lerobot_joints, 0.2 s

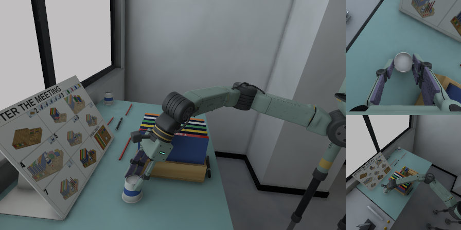R joints 23 96 -88 76 -95 67 23, 912 218 843, 40 25 -88, 53 -85 0, 42. Torso joints 580. Base. Camera 813 675 1269, 2 -91 -41, -99 -7 10
{"j1.pos": 23.1, "j2.pos": 95.6, "j3.pos": -87.8, "j4.pos": 75.6, "j5.pos": -95.4, "j6.pos": 67.5, "j7.pos": 22.9, "grip.pos": 35, "t1.pos": 580.3, "forward.pos": 0.0, "left.pos": 0.0, "turn_left.pos": 0.0}

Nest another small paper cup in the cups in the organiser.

{"j1.pos": 23.1, "j2.pos": 96.8, "j3.pos": -87.1, "j4.pos": 75.7, "j5.pos": -94.9, "j6.pos": 68.3, "j7.pos": 23.2, "grip.pos": 34, "t1.pos": 580.3, "forward.pos": 0.2, "left.pos": -0.1, "turn_left.pos": 0.0}
